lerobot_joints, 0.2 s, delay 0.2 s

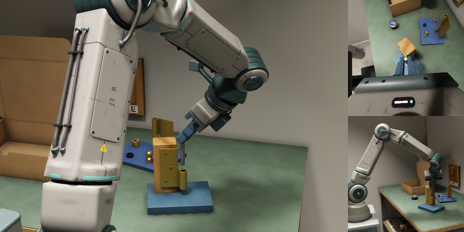R joints -13 25 -33 105 -125 -74 -127, 545 26 1036, 8 62 -78, 99 -14 -1, 9. Torso joints 504. Base. Camera -394 -332 1494, 86 35 -38, 37 -93 -1
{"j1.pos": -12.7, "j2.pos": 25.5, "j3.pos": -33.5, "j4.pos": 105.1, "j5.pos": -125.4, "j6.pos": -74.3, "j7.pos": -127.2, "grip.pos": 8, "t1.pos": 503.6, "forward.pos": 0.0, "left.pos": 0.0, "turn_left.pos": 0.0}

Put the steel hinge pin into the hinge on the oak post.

{"j1.pos": -12.3, "j2.pos": 26.3, "j3.pos": -32.9, "j4.pos": 105.8, "j5.pos": -124.4, "j6.pos": -73.2, "j7.pos": -128.9, "grip.pos": 0, "t1.pos": 503.6, "forward.pos": 0.0, "left.pos": 0.0, "turn_left.pos": 0.0}
